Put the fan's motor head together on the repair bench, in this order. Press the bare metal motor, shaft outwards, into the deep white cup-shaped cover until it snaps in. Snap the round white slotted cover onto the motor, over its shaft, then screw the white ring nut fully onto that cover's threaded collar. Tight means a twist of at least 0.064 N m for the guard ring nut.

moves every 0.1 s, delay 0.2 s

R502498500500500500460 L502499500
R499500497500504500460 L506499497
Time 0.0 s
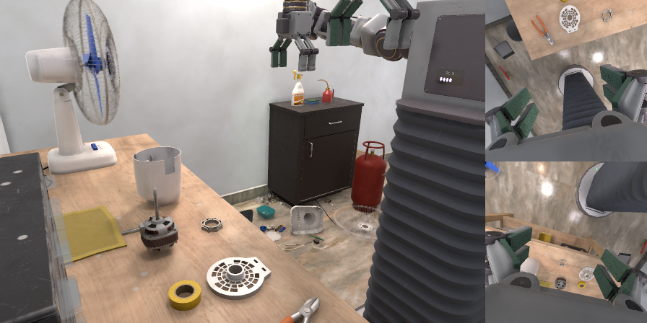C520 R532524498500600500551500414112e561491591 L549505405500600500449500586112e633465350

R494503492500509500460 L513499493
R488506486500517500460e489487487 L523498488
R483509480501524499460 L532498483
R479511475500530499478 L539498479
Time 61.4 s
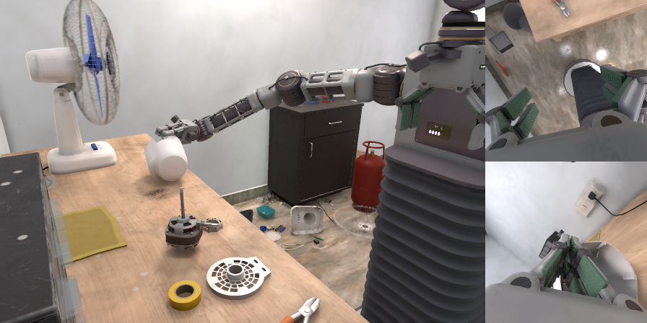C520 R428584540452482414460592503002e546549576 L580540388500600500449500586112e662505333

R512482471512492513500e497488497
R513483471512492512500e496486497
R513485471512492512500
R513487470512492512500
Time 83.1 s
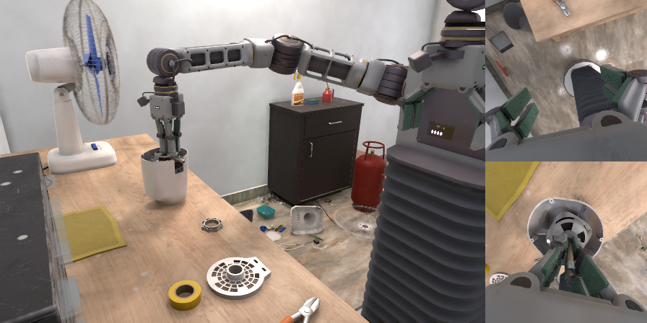C520 R446576484499600499547501588007e532516537 L581540388500600500449500586112e661505334

R503508501500500498500
R503501500
R503495501500499500500
R503492500
R503490500
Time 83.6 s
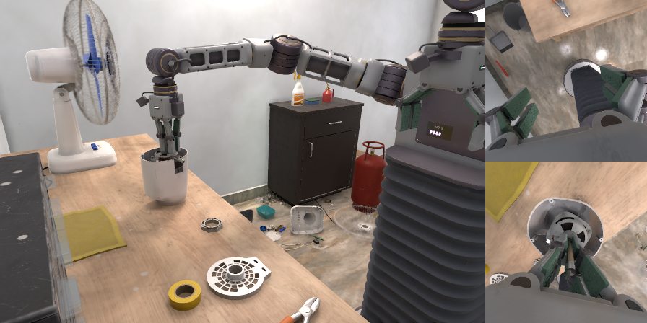C520 R445576484500600500548500588007e532515538 L580540388500600500449500586112e662505334

hold
hold
hold
hold
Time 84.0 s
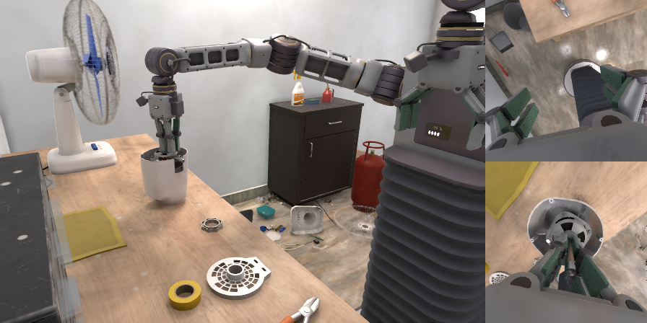C520 R445575484500600499547500588007e532515539 L580540388500600500449500586112e662505333

hold
R502495500
R503500500500500500525
hold
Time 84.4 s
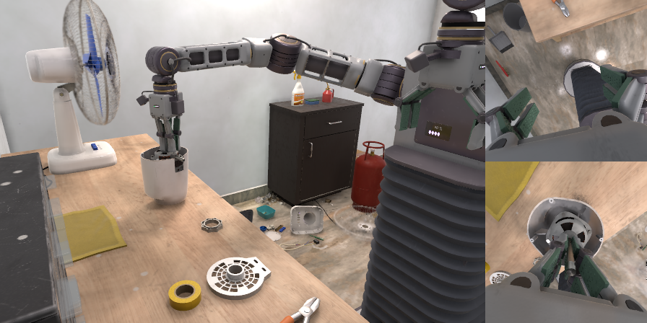C520 R445575484500600499547501588007e532515539 L580540388500600500449500586112e662505333

hold
hold
hold
R501500500
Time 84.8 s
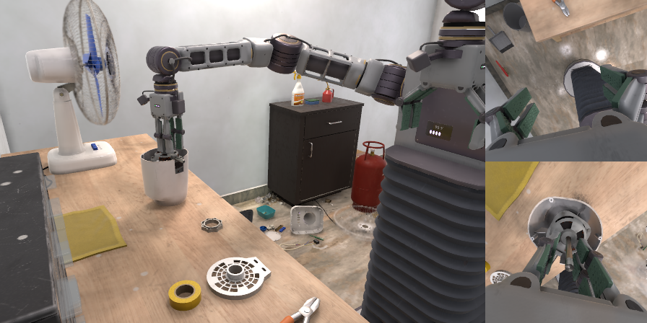C520 R446575484500600499547501588033e532515539 L580540388500600500449500586112e662505334

hold
hold
hold
hold
R502499500
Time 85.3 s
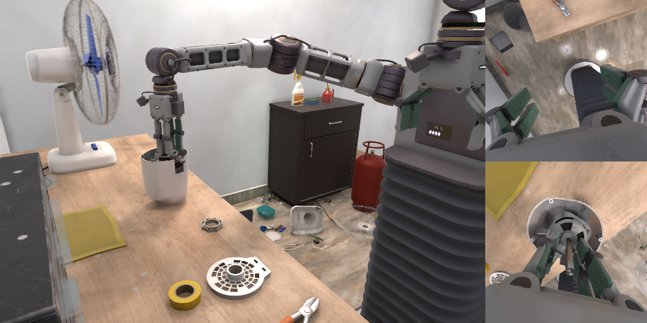C520 R446576484500600499547500588032e532515538 L580540388500600500449500586112e662505334

R501499500
R501499501
hold
hold
